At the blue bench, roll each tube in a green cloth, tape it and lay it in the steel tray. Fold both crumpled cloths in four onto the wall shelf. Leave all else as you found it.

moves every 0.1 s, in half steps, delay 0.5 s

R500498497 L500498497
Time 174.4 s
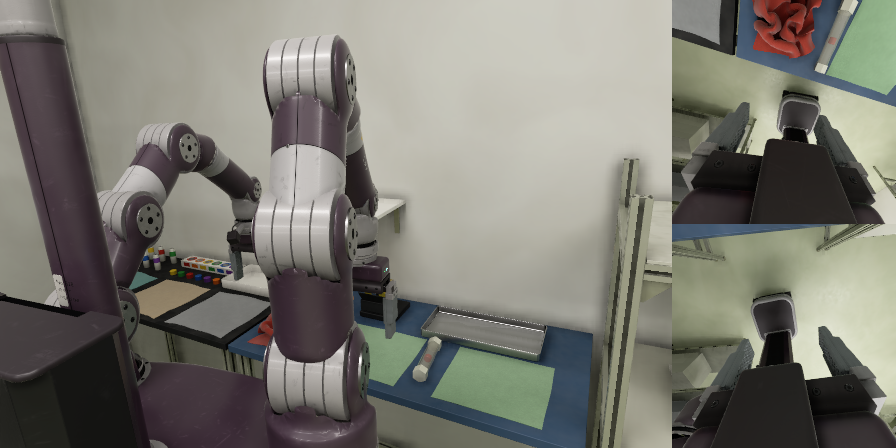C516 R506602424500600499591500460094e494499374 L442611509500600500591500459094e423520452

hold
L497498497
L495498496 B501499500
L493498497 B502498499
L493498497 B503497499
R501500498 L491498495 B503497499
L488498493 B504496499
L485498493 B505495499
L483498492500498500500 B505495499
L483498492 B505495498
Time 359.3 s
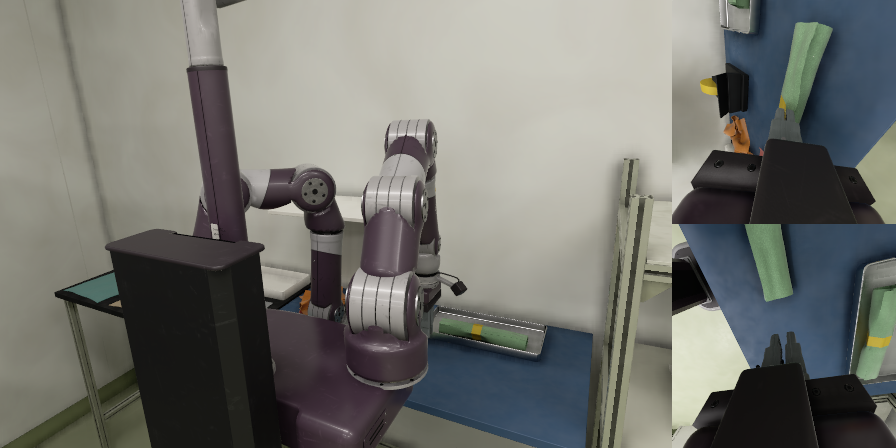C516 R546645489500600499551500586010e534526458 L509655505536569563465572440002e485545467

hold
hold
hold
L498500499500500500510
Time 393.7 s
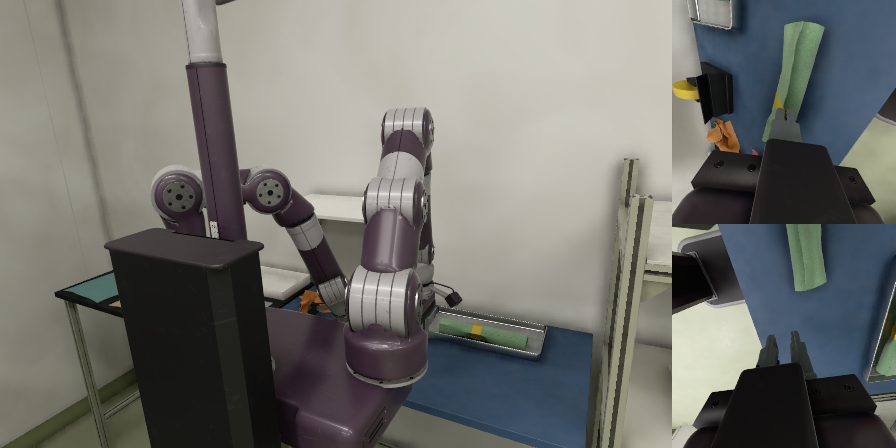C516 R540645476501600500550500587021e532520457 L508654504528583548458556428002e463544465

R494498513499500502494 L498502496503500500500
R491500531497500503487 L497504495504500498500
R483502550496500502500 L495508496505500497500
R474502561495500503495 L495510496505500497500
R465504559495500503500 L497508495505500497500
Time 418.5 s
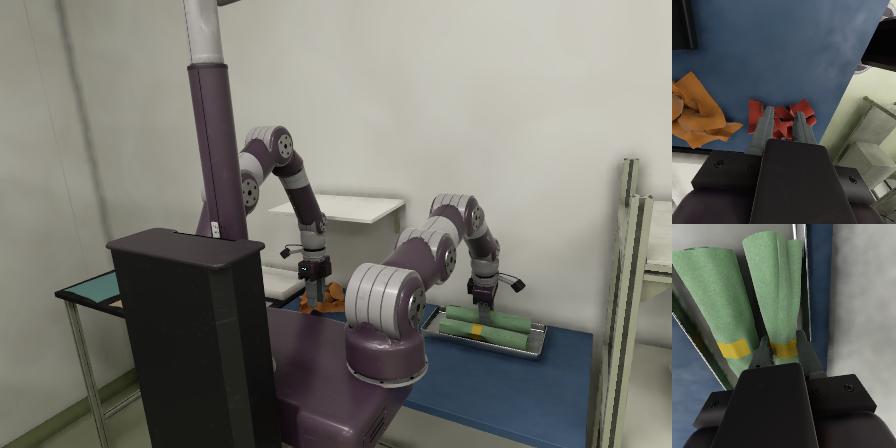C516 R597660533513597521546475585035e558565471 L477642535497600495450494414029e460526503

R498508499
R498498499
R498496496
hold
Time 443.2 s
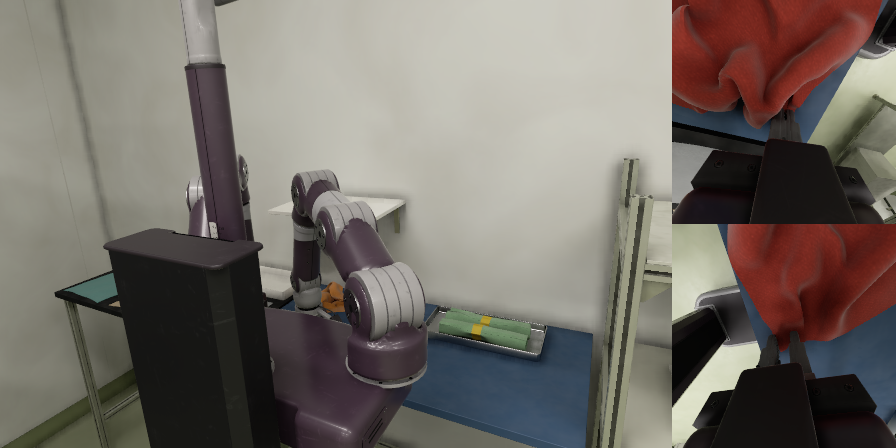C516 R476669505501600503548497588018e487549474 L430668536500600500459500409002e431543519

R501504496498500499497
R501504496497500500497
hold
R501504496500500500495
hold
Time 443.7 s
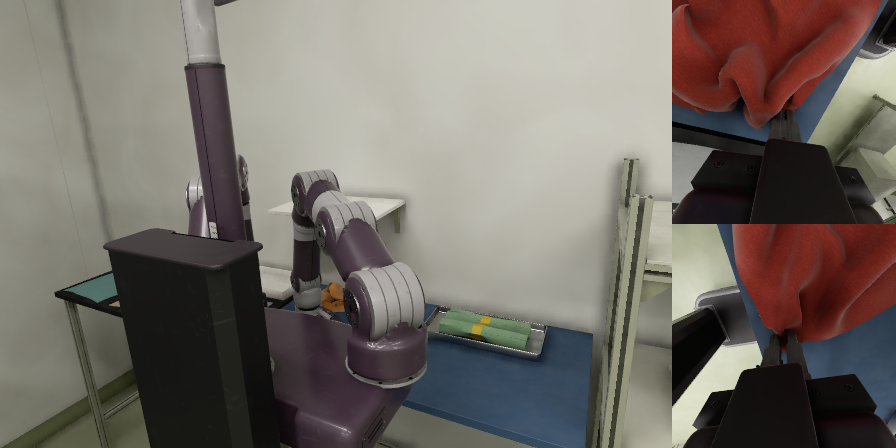C516 R476669505501600503548497588012e487549473 L430668536500600500459500409002e431543519

hold
hold
hold
hold
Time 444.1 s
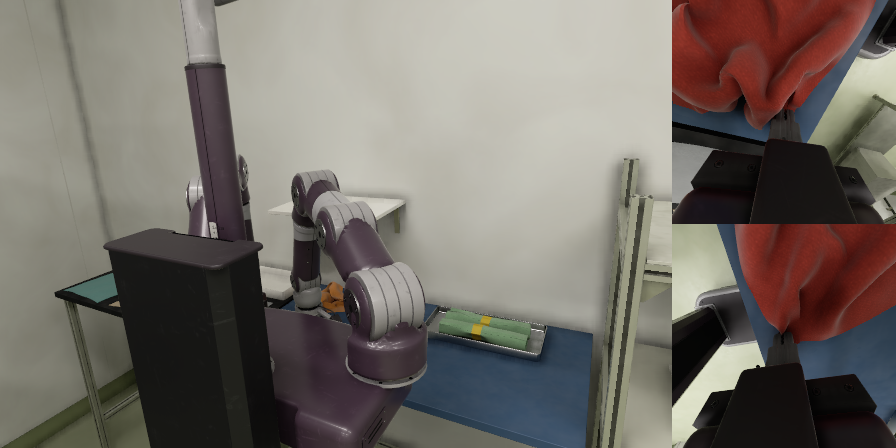C516 R476668505501600502548497588003e487549474 L430668536500600500459500409002e431543519

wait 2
R504492498 L501492496500502500500
R506478499496502502500 L499478494500506500500
R508456499496504502500 L502458491500510500500
R513442497496504502500 L506442487500512500500
R516434493 L508434483500510500500
R518432487499502502500 L511432480500508500500
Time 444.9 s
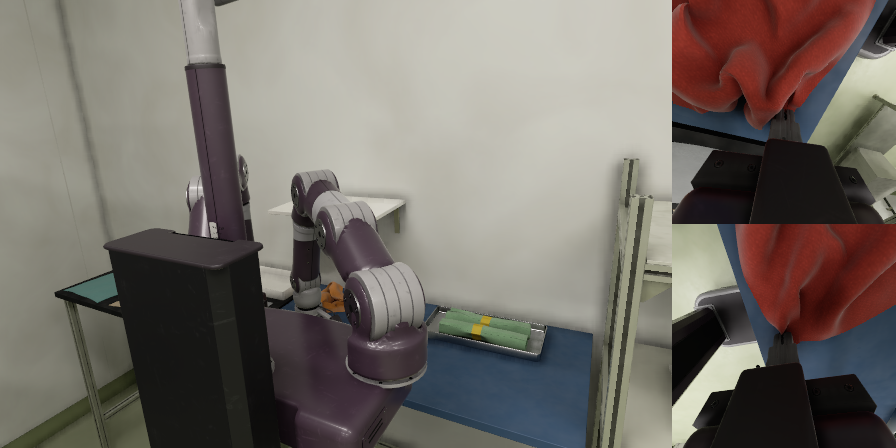C516 R476668505502600503548497588001e487549473 L430668536500600500459500409002e431543519

R528426479 L523428475
R538422469 L535422466
R548420459 L545418460
R553420453 L555420454
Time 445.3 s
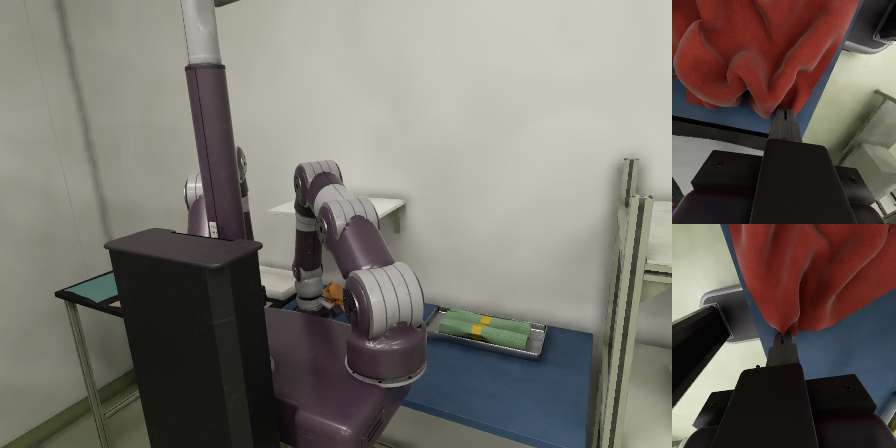C516 R478659506500600500550500587001e491540470 L431659534500600500452500412002e432532512

R557424448 L559424450
R558428447 L559428450
R557436446 L557436448
R555442444 L555442444
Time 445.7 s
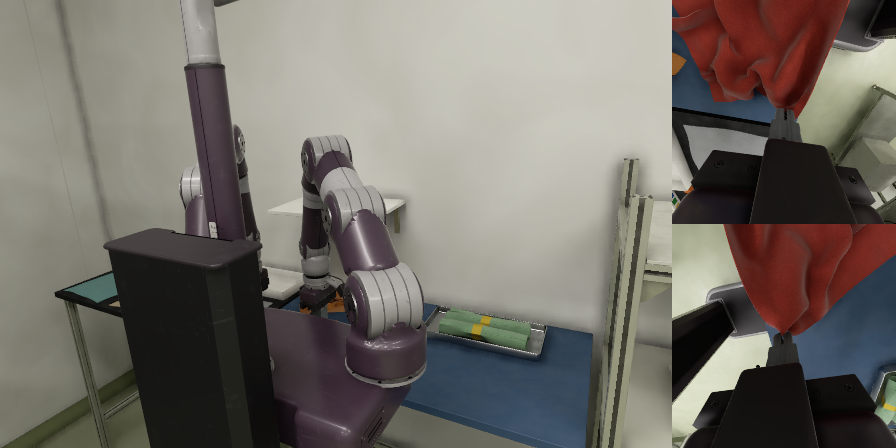C516 R483645502500600500551500586001e495529464 L435645530499600501450500413002e435522503

R556448440 L553446440
R556450437 L554450436
R557454433 L555452431
R558456428 L558456428
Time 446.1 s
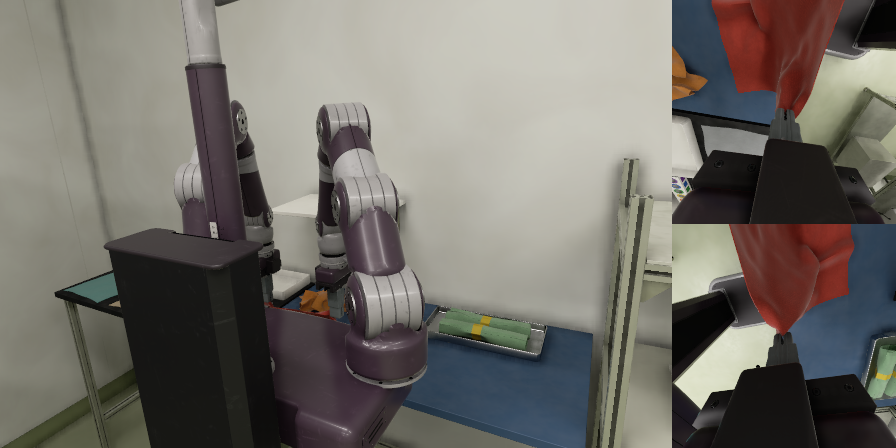C516 R496627490499600501551500586001e506512447 L448627519499600501450501413002e441508482

R559460424 L559460424
R556464424 L556464424
R546474437 L546472437
R535482454497500497500 L533482452
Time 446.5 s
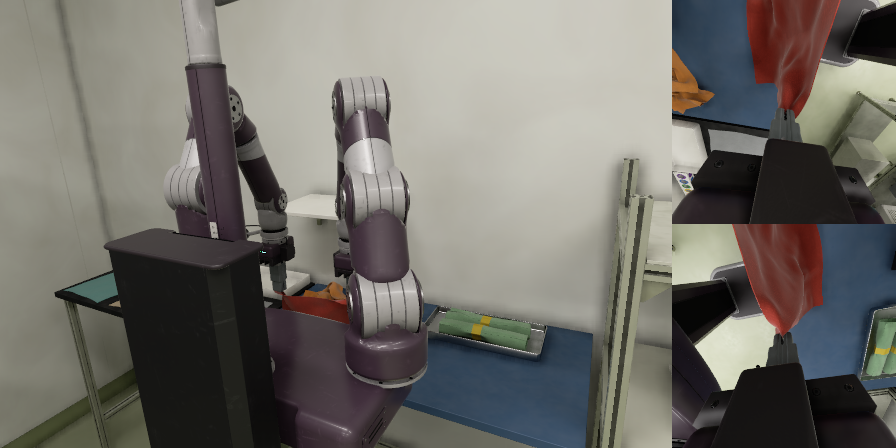C516 R508616478499600501551500586001e513504431 L460616507499600502450501413002e440503466

R520492475 L520492475
hold
hold
L500500500
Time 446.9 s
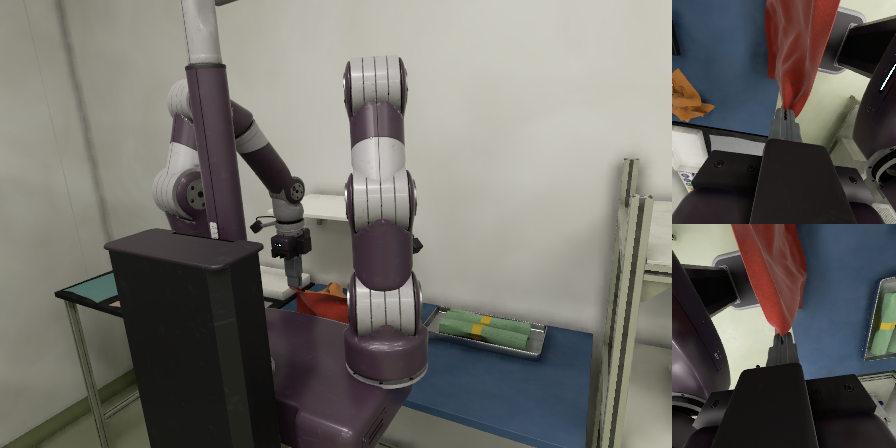C516 R519609464499600501551500586001e515500417 L470609493499600502450501413002e437501457

L500500497500502500500
hold
L500498500
hold
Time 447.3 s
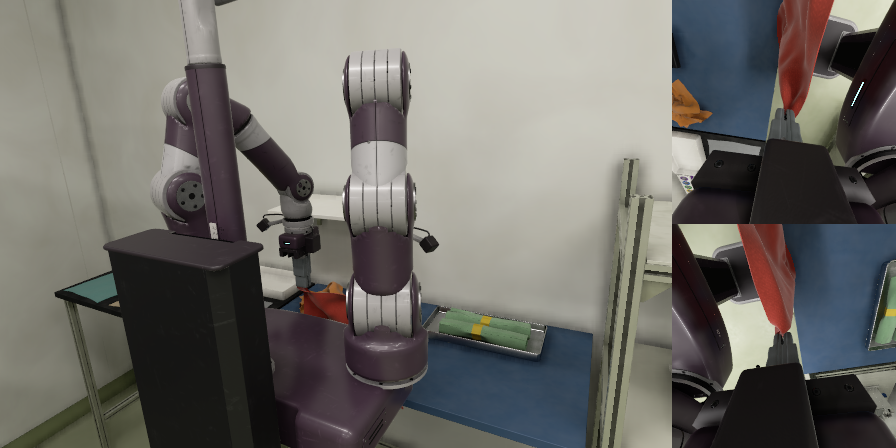C516 R523606458499600500551500586001e515499410 L475606487499600501450500413002e436501455

hold
hold
hold
hold
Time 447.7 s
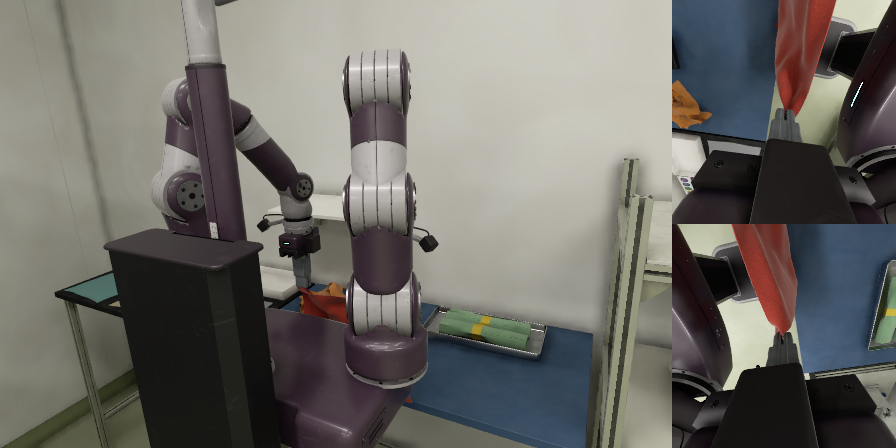C516 R523606458500600499551501586001e515499410 L475606487499600500449500414002e436501455

hold
R500498500
hold
hold
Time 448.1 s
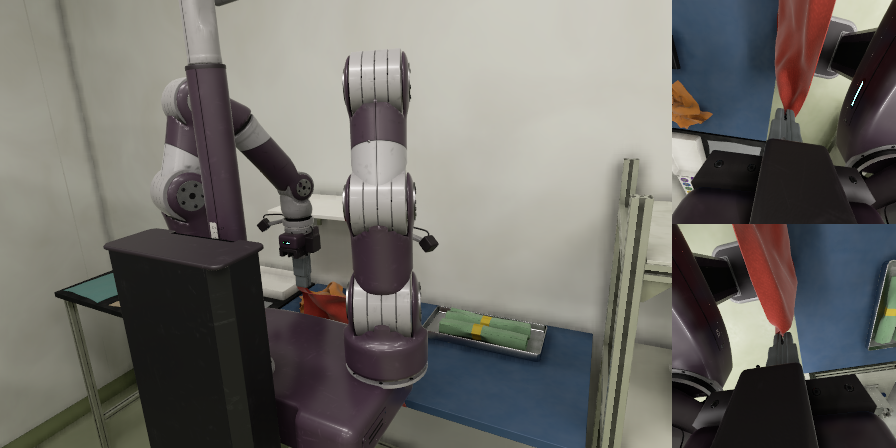C516 R523606458500600499551501586001e515499410 L475606487499600500449500414002e436501455

hold
hold
hold
hold
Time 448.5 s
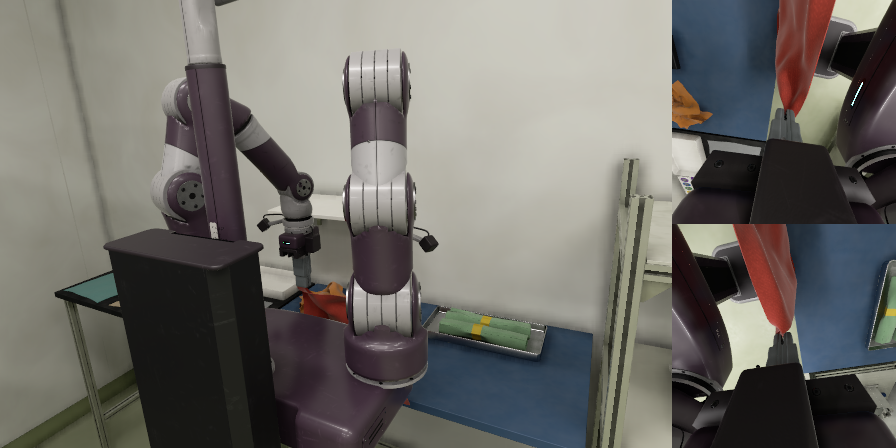C516 R523606458500600499551501586001e515499410 L475606487499600500449500414002e436501455

hold
L498500499
R501500498 L497500500498500499500
R503500497
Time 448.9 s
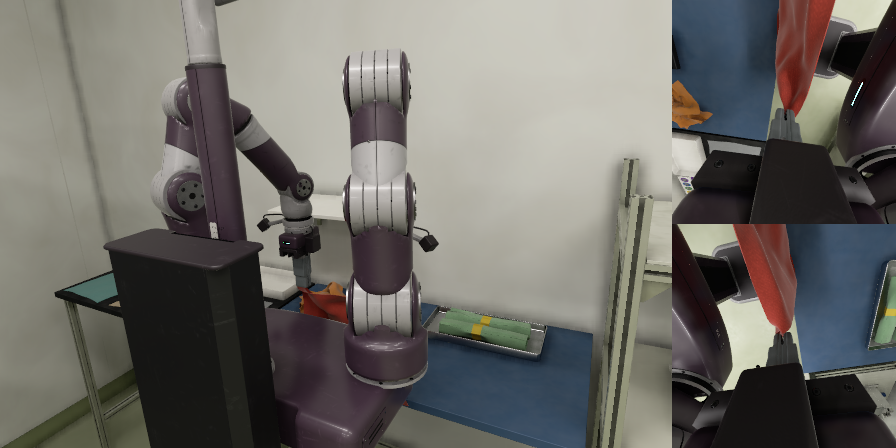C516 R523606458500600499551501586001e515499410 L475606487499600500449500414002e436501455

R504498495 L496498499
L496498499
R501500496 L496498499
R501500496 L496500499500502500500
R503498497 L494500501
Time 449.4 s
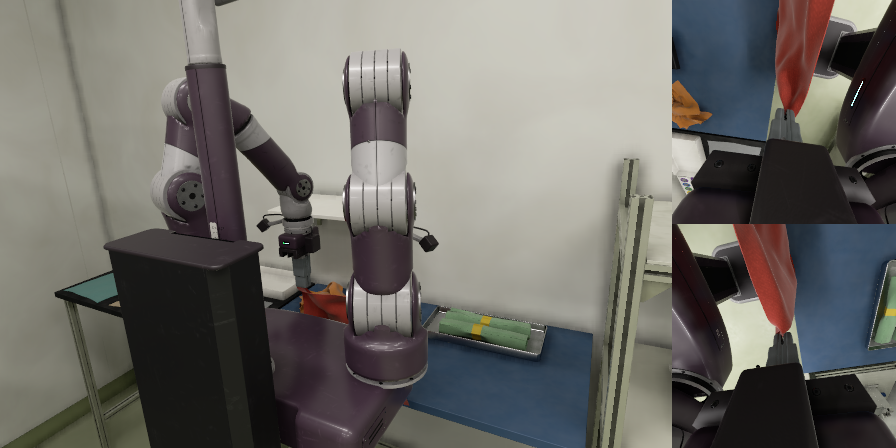C516 R523606458500600499551501586001e515499410 L475606487500600500449500414002e436501455

R503498497
R503500497 L497498500
R503500497 L496500499
R503498497 L496500499
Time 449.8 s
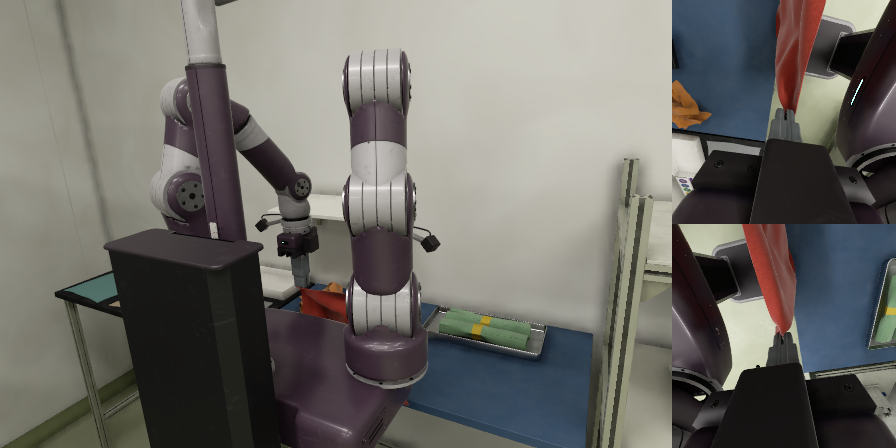C516 R524606457500600499551501586001e515499410 L474606487500600500449500414002e435501455

R503498497 L494500501
R500500500 L500500500
hold
L500498500
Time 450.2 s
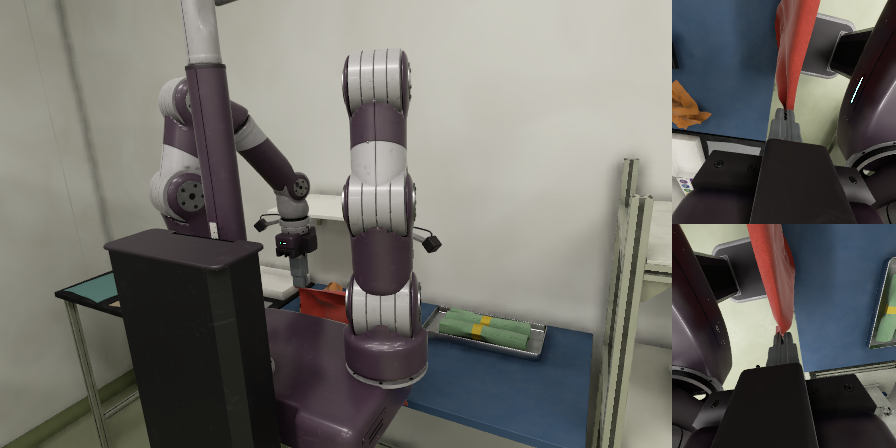C516 R524606457500600499551501586001e515499409 L473606487500600500449500414002e435501455

hold
hold
hold
hold
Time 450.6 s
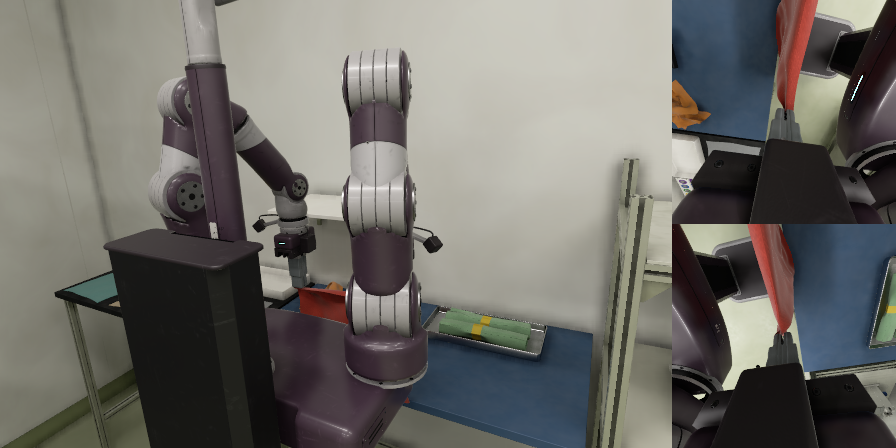C516 R525606457500600499551501586001e515499409 L473607487500600499449500414002e435501455

hold
hold
hold
hold
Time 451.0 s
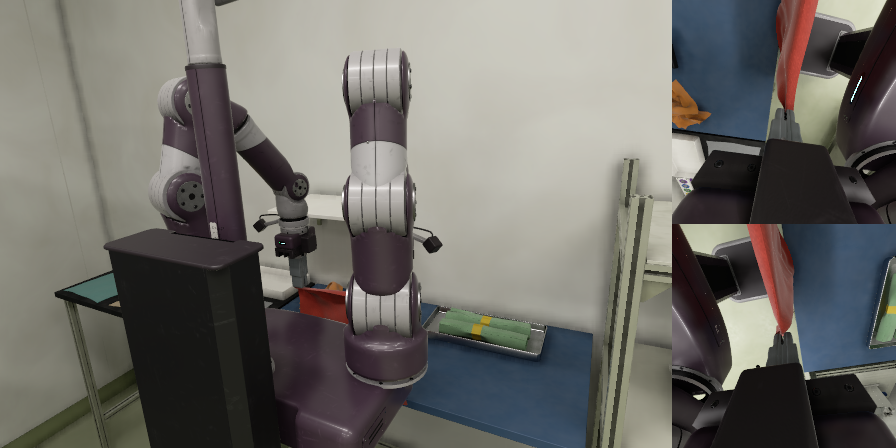C516 R525606457500600499551501586001e515499409 L473606487500600499449500414002e435501454

hold
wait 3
R493498492499500502500 L495498493499500502500
R490498484495500503500 L491498485495498503500
R486498479491500505500 L489498481492498507500
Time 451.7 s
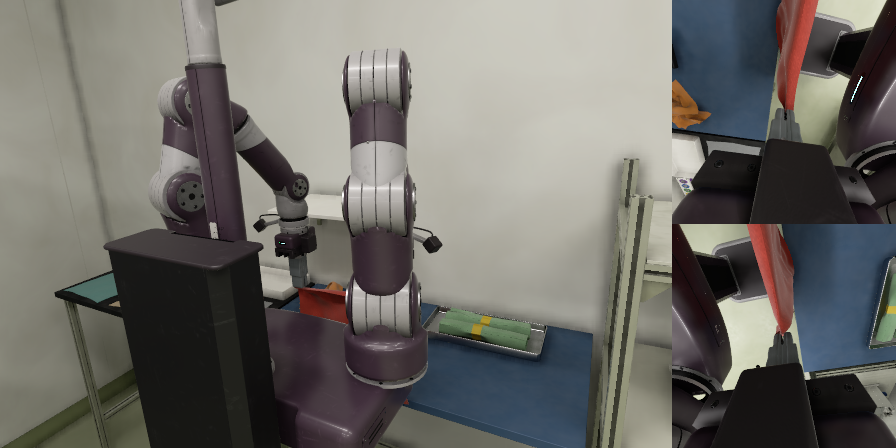C516 R525606457500600499551501586001e515499409 L473606487500600499449500414002e435501454

R486500479489500507500 L489502481489500507500
R492514488 L494514488493500505500
R498530496e505510519 L498530496e511500509
R500544500 L500544500e531504525
R502552501501502498500 L500554500501500498500e539508531
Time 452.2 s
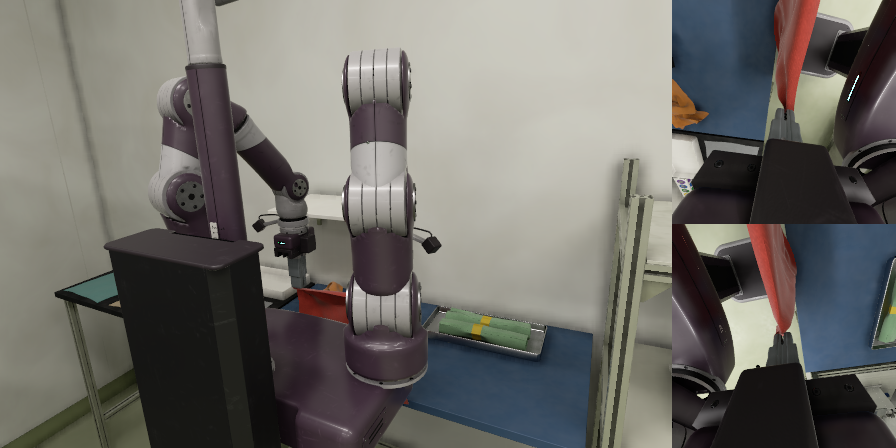C516 R523606455499600498551502586001e515499408 L472606485499600498449498414002e434501454

R503552503504502498500 L502552504504500498500
R505546507504500498500 L504544508505500497500
R514536521505500497500 L512536523505500497500
R523530539507500495500 L523532539507500495500
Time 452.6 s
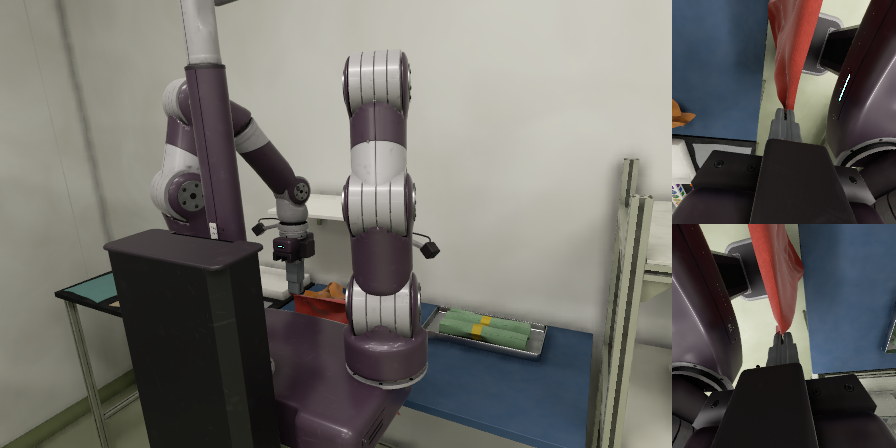C516 R522610452496600493550508586001e516500411 L471609483496600494450492414002e437501456

R530526549508500496500 L530526549508500496500
R531522554508500496500 L531522554508500496500
R533518552507500495500 L530518552507500495500
R530514549507500495500 L528514551507500495500
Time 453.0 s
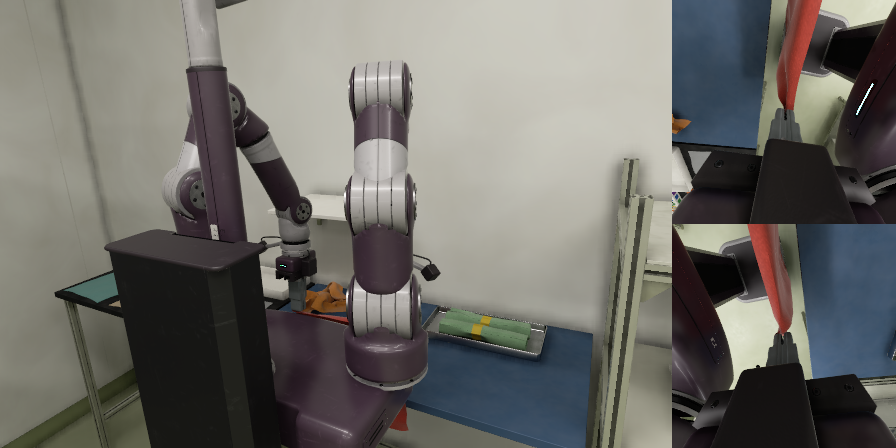C516 R523621454497600495551506586001e518504425 L472621484497600495450494414002e447504465

R528510548505500497500 L528512548507500498500
R528510548505500497500 L530510549507500498500
R530508549505500497500 L530508549507500495500
R530506549507500495500 L530506549507500495500
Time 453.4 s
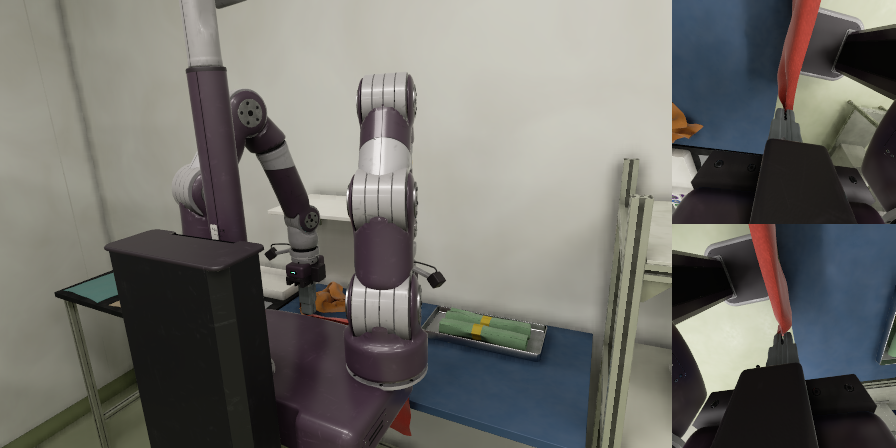C516 R529627464499600500551501586001e522508435 L478627495499600499450499414002e455509474

R529504547507500495500 L528504548507500498500
R528502545507500495500 L528502548507500498500
R528500545508500496500 L526500547508500496500
R529500547508500496500 L526500547509500495500
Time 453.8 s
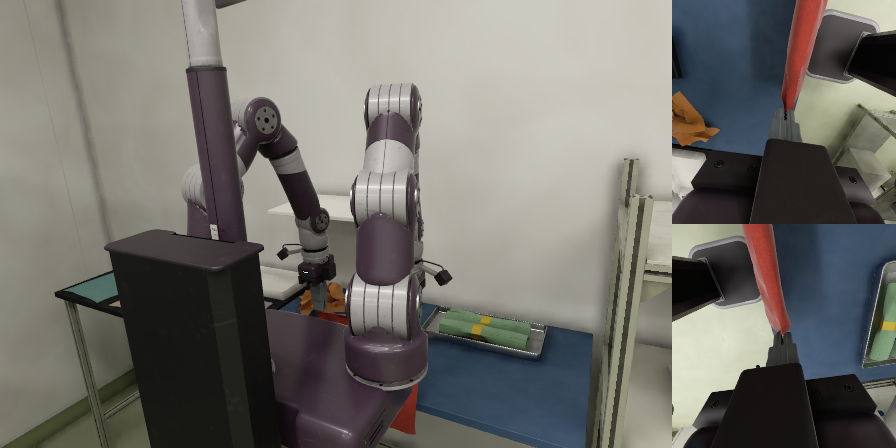C516 R535630475501600503551497586001e525511442 L484630505501600503450503414002e459512480

R528500545508500496500 L528500545508500493500
R526498544508500493500 L528500545508500493500
R526498544508500493500 L526498544508500496500
R525498543509502495500 L525498543508500496500
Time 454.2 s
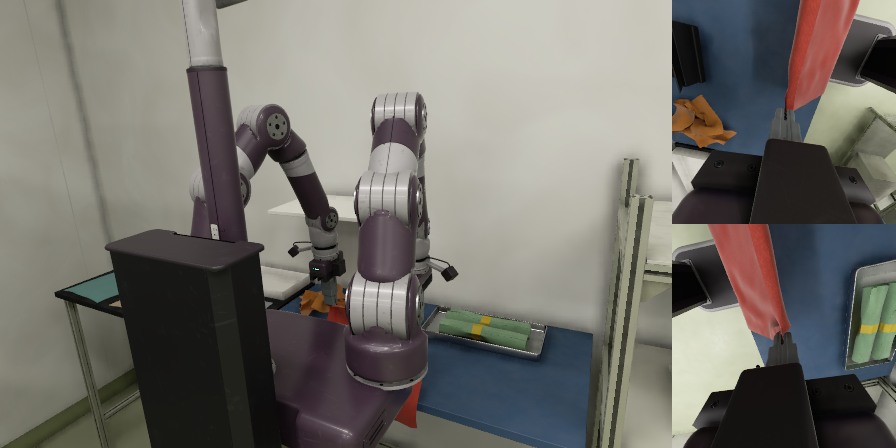C516 R540631484504600506550493586001e527514446 L490631515503600506450507414002e462515484

R521498535508500496500 L519498533508500496500
R514498524505500497500 L514498524505500497500
R508498512 L507496513504500498500
hold
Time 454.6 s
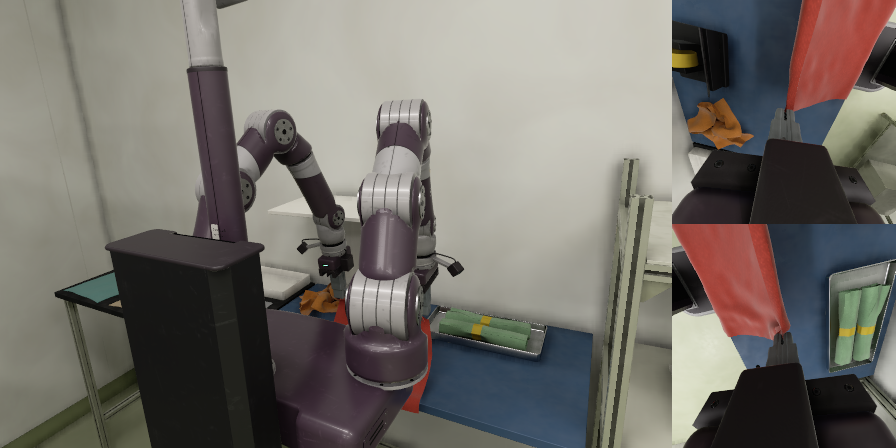C516 R547632495507599512550487586001e530517450 L496632525507599511450513414002e464518488

hold
hold
R498498499
hold
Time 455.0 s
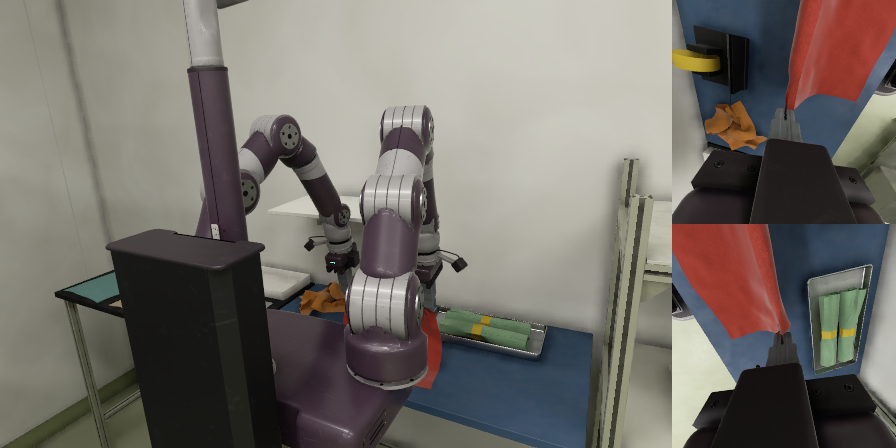C516 R551632503509598516550481585001e531520453 L500632533509598516451518415002e466521491

R498498499
hold
R498498499
hold
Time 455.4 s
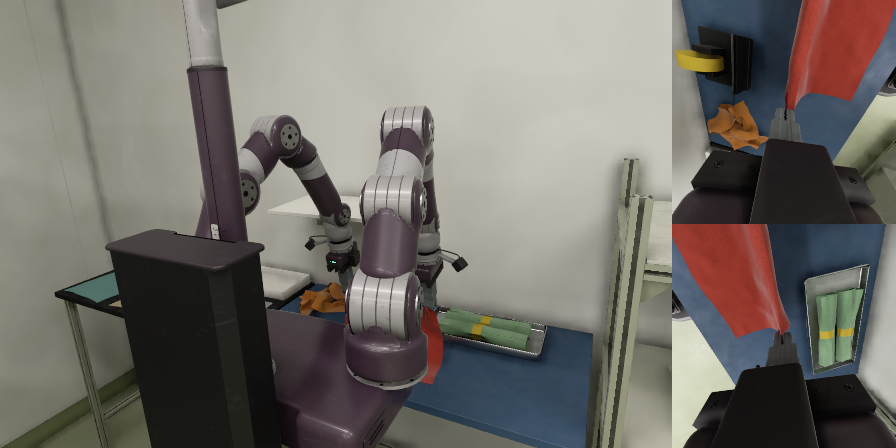C516 R551632503510598517550481584001e531520453 L500632533509598517451519415002e466520491

R498498499
hold
hold
hold
R505504504500498500500 L500506500
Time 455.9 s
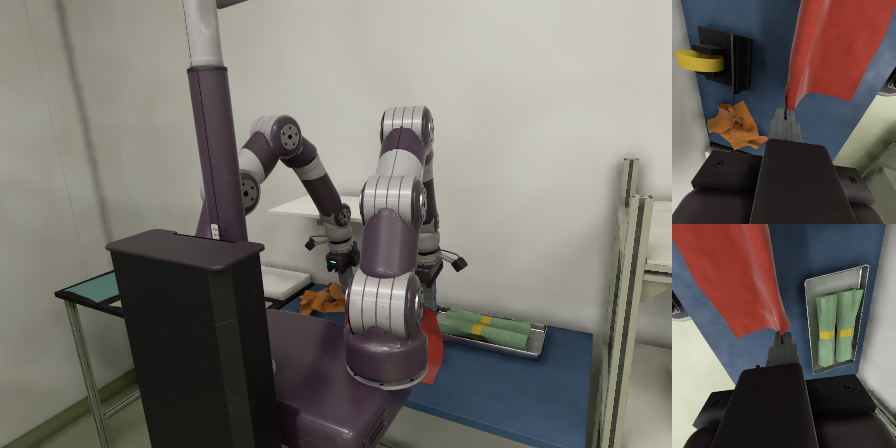C516 R551632503510598517550481584001e531520453 L500632534509598517451519415002e466520491

R510512510500496500500 L503512503500496500500
R514520514500494500500 L506520502500494500500
R516526515500494500500 L509526502500494500500
R512528510499494502500 L507530498498494499500
R509530505499494502500 L504530495497492500500
R504532495497494500500 L500530490
R500532487497496500500 L498532483496496502500
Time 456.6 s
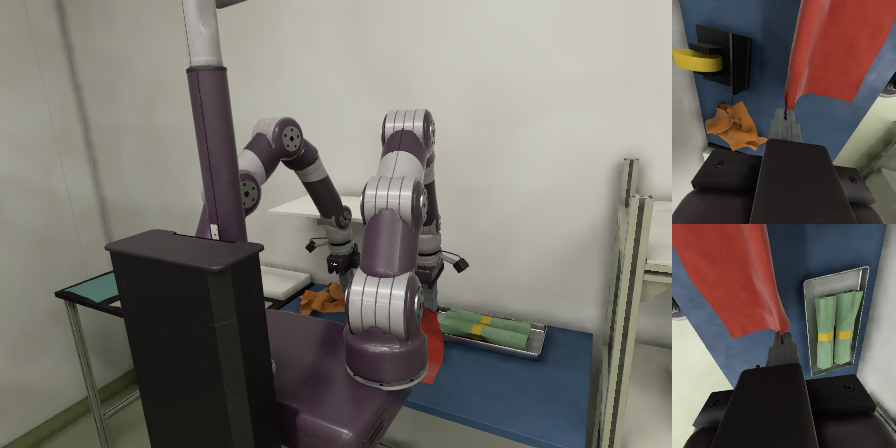C516 R553635505509598516548481586001e533522456 L501635534509598517453519414002e468522492

R497532482496496502500 L493534474495496503500
R493534477496496502500 L490532471495498503500
R491532472496498502500 L487532469496498502500
R490528471496500502500 L487530469496498502500
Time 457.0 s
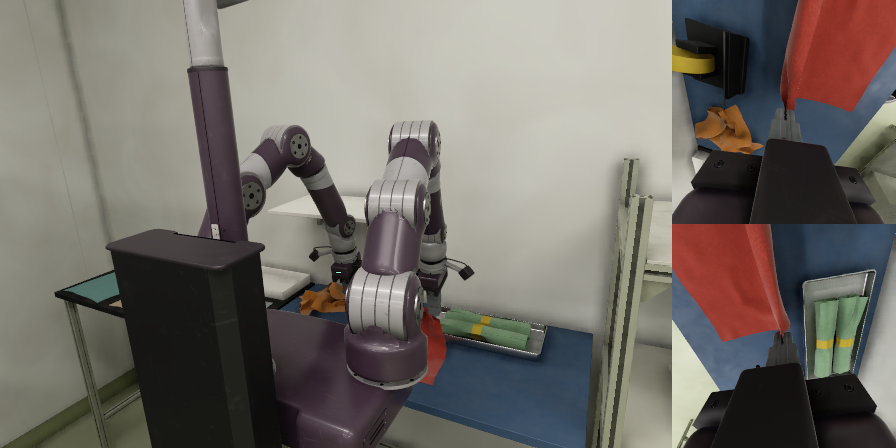C516 R555641507507599515545483588001e535526459 L502641534507599515457517412002e471526495

R487528469493500502500 L485526467495500503500
R485526467493500502500 L484526466493500502500
R484524466495500503500 L483524463494500501500
R483524463496500502500 L483524463496500502500
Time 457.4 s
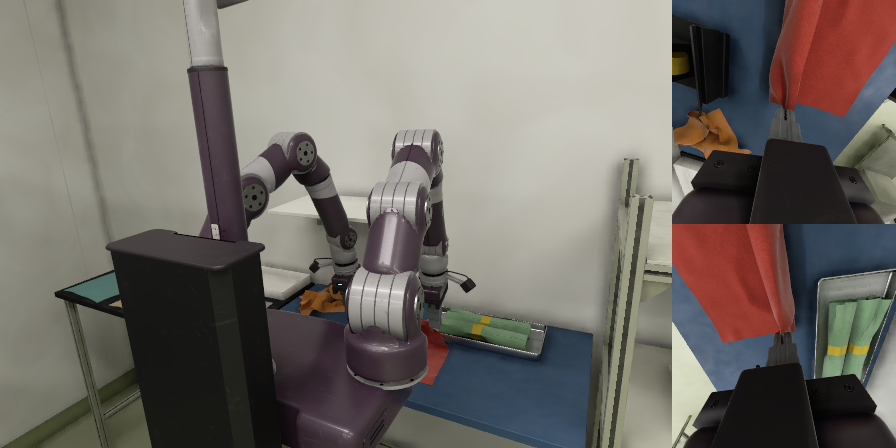C516 R555648503505599512542487590001e537531462 L501648529505599512458513410002e474530496

R484522466496500502500 L484522466495500503500
R484520469496500502500 L485520470495500503500
R485520470496500502500 L484520472496500502500
R485518470496500502500 L484518472496500502500
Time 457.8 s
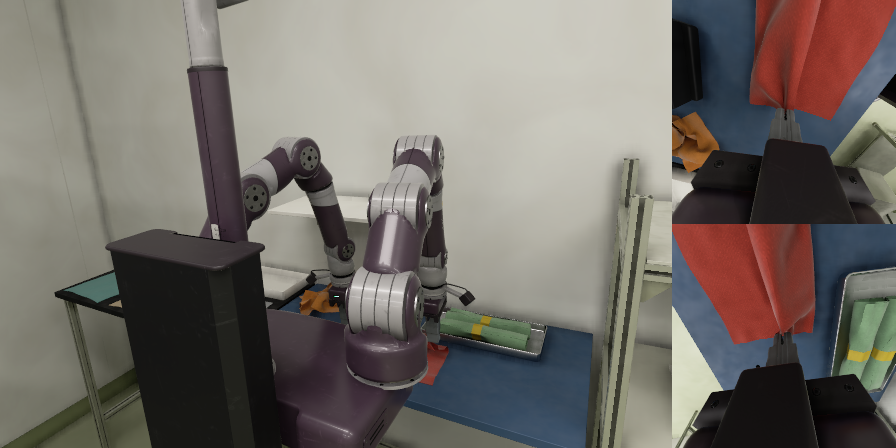C516 R552654497503600508543491590001e538533464 L498654522503600508458509409002e476533496

R487516472495498503500 L487516472496500502500
R487514474495498503500 L487514474496500502500
R489510478496500502500 L489512478496500502500
R491508485 L490508484
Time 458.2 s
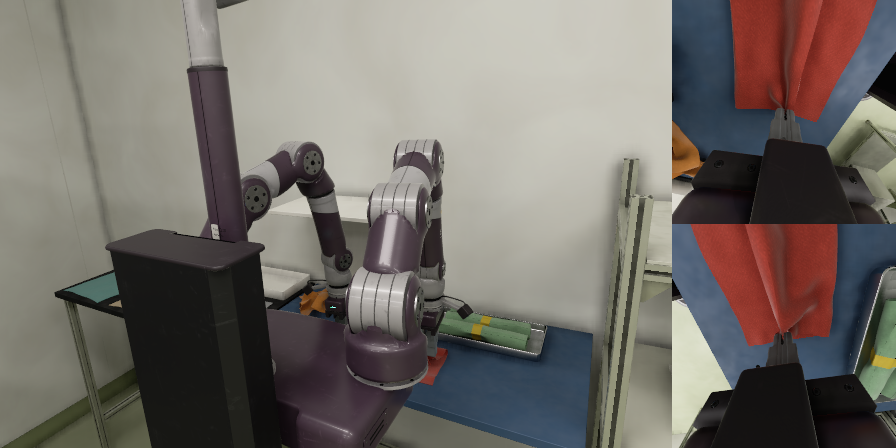C516 R549659490502600505543495590001e538536465 L495659515501600504458505409002e477535496

hold
R498500496
hold
hold
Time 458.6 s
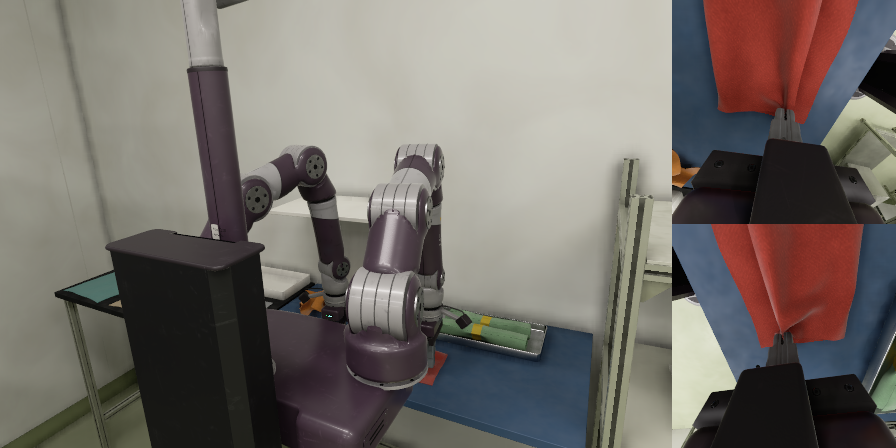C516 R546663484500600501542499591001e539538466 L492663510500600501458501409002e479538496

hold
R499502494 L499504494
R501508493 L501508493
R502510491 L501508493
R501508493 L501508493
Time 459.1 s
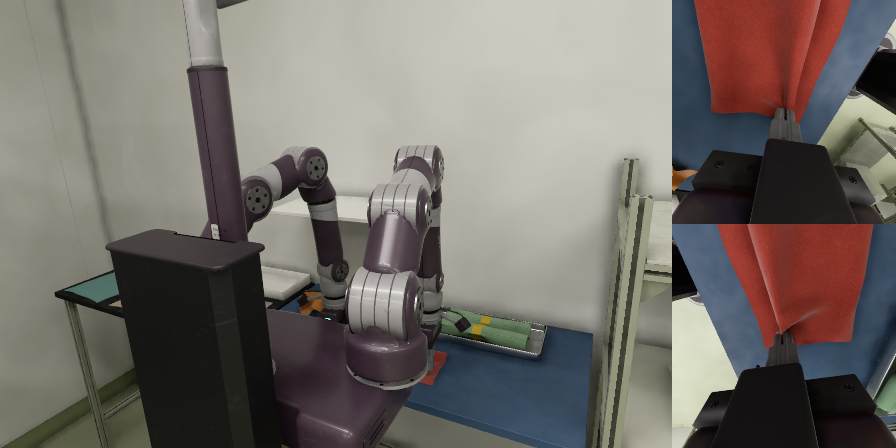C516 R545664483500600501542500591001e539538466 L492664508500600501458500409002e479538496

R499504494
R500500497
hold
hold
R498498496500500500510 L497500497500500500510
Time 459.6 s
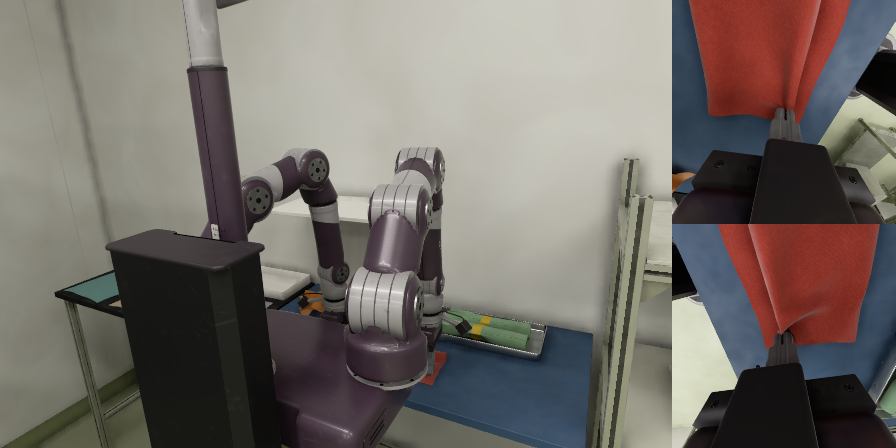C516 R546666482500600501542500591001e539540467 L492666507500600501458501409002e481540496

R497498495500500500515 L495500493500500500515
R495498491 L495498491
R493498487500500500512 L494498488500500500511
R493498484 L493498487
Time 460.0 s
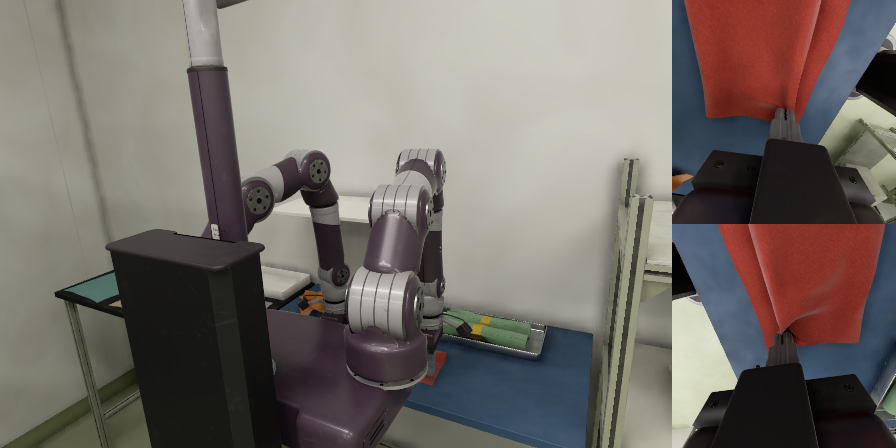C516 R546666481500600501542500591001e540540467 L492666507500600501458501409002e481540496

R493498487500502500508 L493498487500500500509
R494496488 L494496488
R495494491 L494492488
R496484492 L495484491
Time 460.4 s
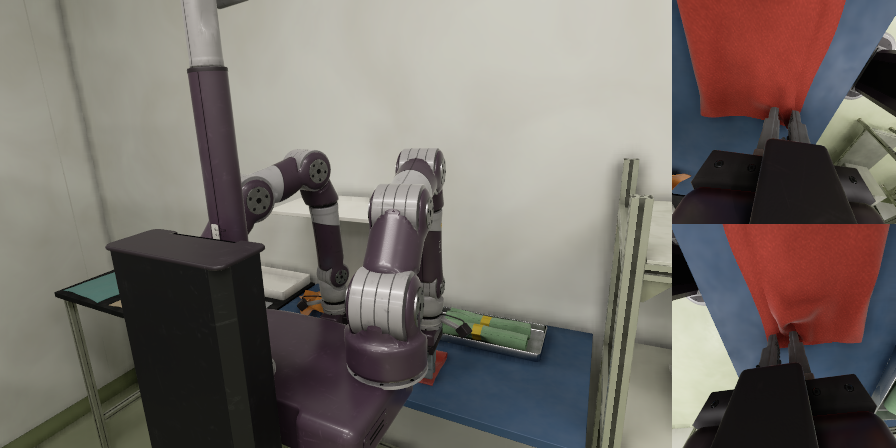C516 R545666480500600501542500591028e539540466 L491666506500600501458500409028e481540496

R497472495 L497474495
R497462497 L497464497
R498460499 L500458500
R502462501 L502462501
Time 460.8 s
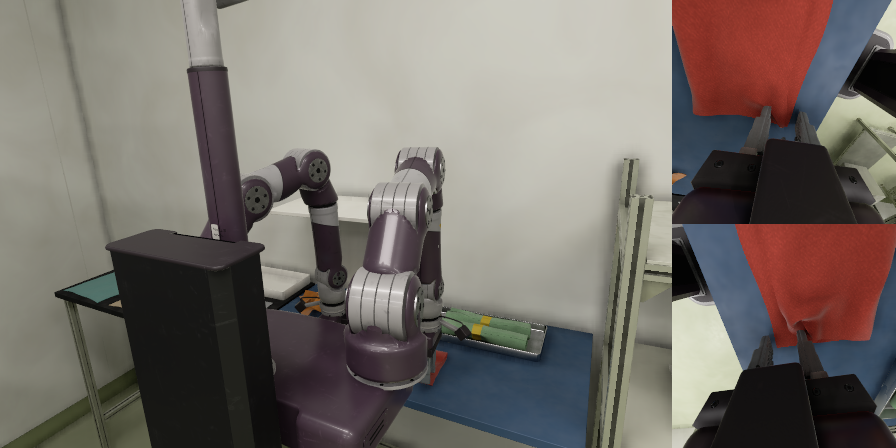C516 R544665477500600501543500590036e539539465 L490665503500600500458500409037e481539494

R500470500 L500470500
R500484500
L500494500
R498498499 L500498500
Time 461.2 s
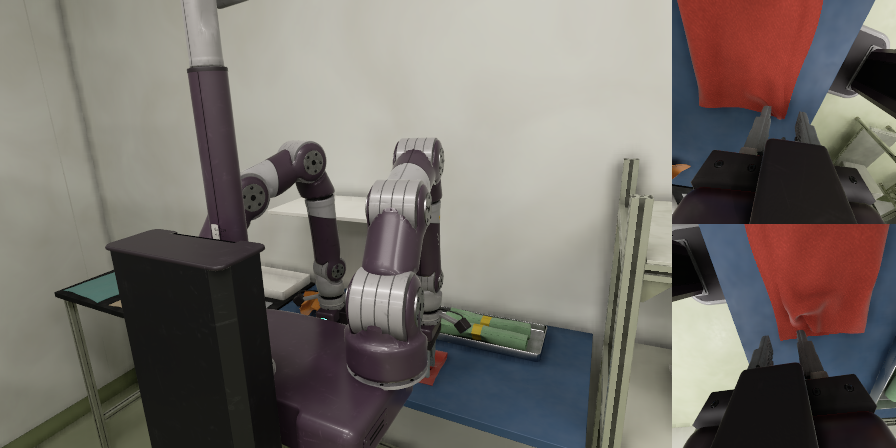C516 R544659477500600501543499590036e538535463 L490660503500600501458501409037e479535492

R498498499
L498498499500502500500
R490498502500506500500 L501498506500508500500
R481498505500514500500 L504496514500516500500
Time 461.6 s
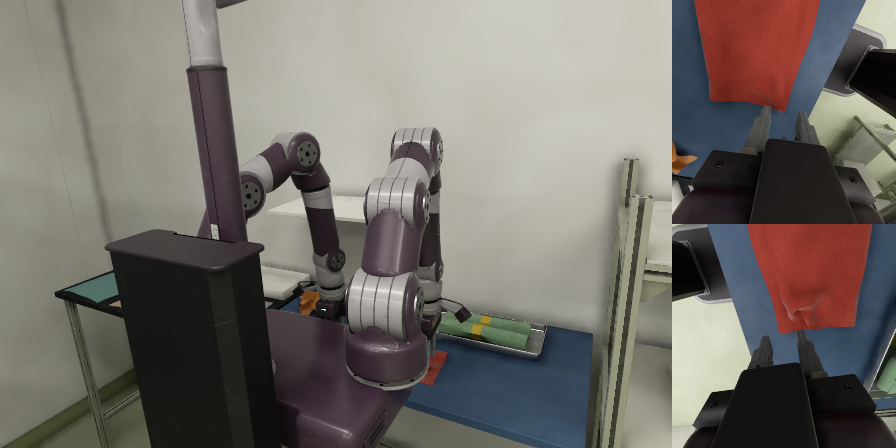C516 R544655477500600501543500590036e537530460 L490655503500600500458500409037e476530490

R470496512500524500500 L508496522500526500500
R463496514500530500500 L510496529500534500500
R459496516500532500500 L512496530500538500500
R459498516500534500500 L513496528501538498500
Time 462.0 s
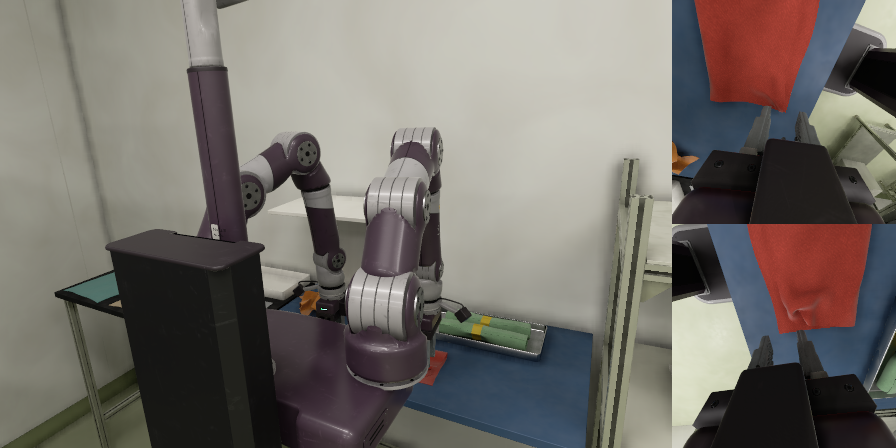C516 R544655477499600501544500590036e537529460 L490655503500600500457500410037e476530490

R458498517500534500500 L511496527500538500500
R458498517500534500500 L511496527500538500497
R458496517502534501500 L510496526501538498500
R458496517502534501497 L510498523501538498500
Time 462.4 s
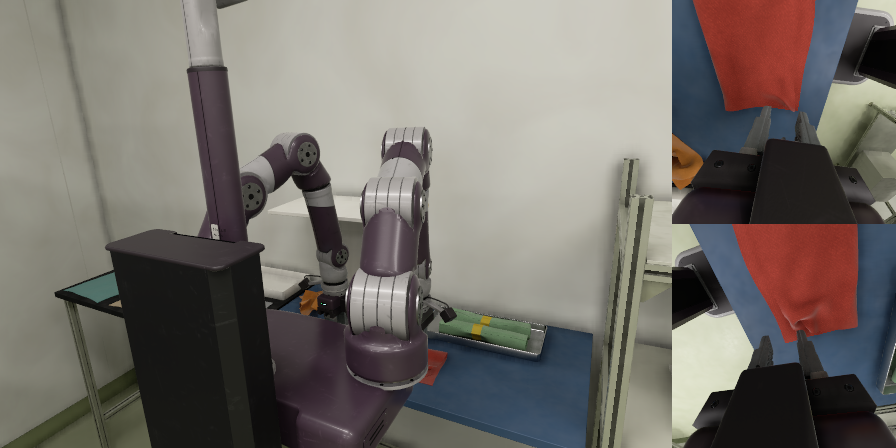C516 R537654480500600500559500580036e532529461 L492654509500600500439500421037e476530492

R457498519500534503497 L511498522500538500500
R457498519500534503500 L511498519500538500500
R458498520502534501500 L511498519501538498500
R458500517500534500500 L509498518503536500500
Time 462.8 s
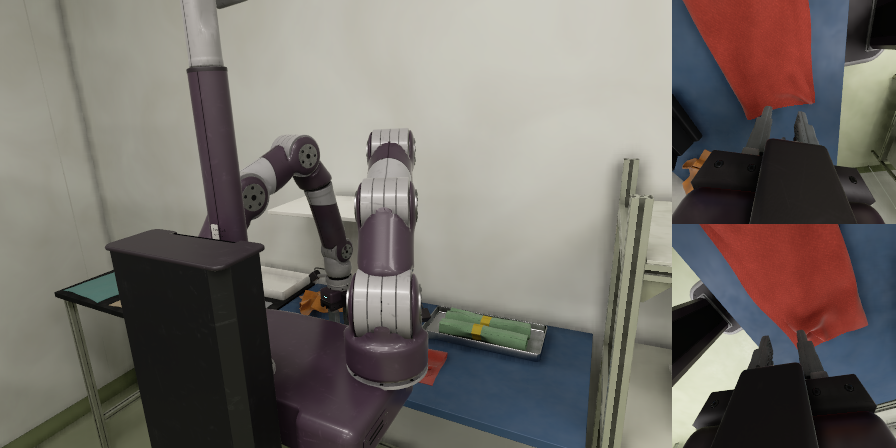C516 R529654484501600500578499563036e525529463 L495654515500600500419500441034e475531495

R458500517500534500500 L509500515502536501500
R458500520502536501500 L509502515500534500497
R457504522500538503500 L509504515500532500500
R457508522499538502500 L510506513501532498500
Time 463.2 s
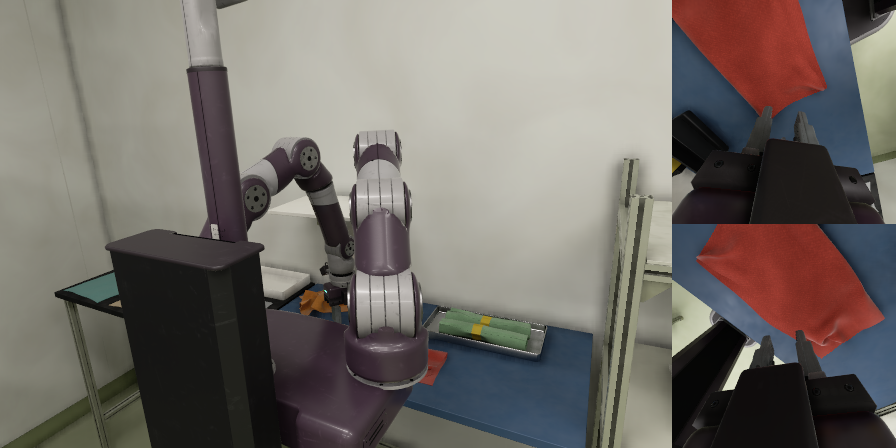C516 R518654489500600501592499538033e517530465 L498653520500600500405500470034e476533497

R457508522502538501500 L507510511501532498500
R457510519502538501500 L507510511501532498500
R455512520502538501500 L508512509500532500500
R457514522500538500500 L508516509500534500500
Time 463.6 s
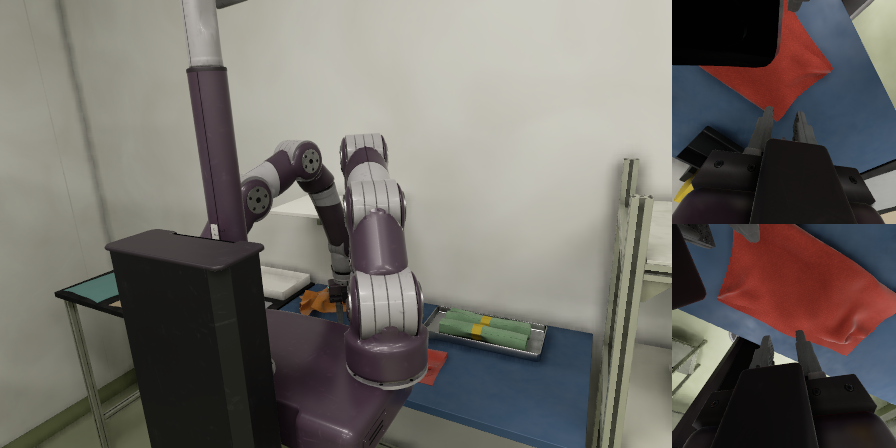C516 R511654493501600500599499516033e512531466 L499654523500600500400500493031e476535499

R457516522500538500500 L507516508500534500500
R457516522502536501500 L505516507501532498500
R465512518502530501500 L505514504501526498500
R474508513502522501500 L502510501500518500500
